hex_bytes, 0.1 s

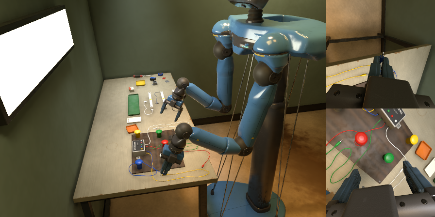R -19 759 1368, -43 90 -6, -82 -36 43, 94. L -54 790 895, -45 89 -9, -89 -45 7, 7. Base. Camera 1706, -3 46 89, 100 7 0

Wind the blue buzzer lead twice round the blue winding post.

8008008008008008000009097BE7777F5829940FFF800800800
